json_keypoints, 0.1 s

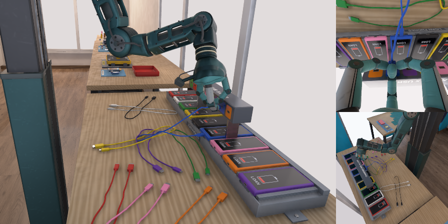R 434 -271 151, 35 0 -94, 55 81 20, 13, tips 0 -16 137, 15 9 137, 9 -5 125. Base. Camera 61 -925 412, 29 89 -36, 95 -29 4
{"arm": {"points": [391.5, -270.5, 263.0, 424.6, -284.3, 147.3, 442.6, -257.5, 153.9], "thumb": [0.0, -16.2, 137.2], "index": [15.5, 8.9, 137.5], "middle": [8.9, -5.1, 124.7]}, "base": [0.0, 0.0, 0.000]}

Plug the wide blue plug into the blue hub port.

{"arm": {"points": [394.1, -270.8, 262.5, 430.8, -279.4, 148.1, 441.9, -262.8, 152.2], "thumb": [0.0, 5.2, 119.7], "index": [-12.1, -6.1, 109.5], "middle": [11.8, -6.8, 122.7]}, "base": [0.1, 0.0, 0.000]}
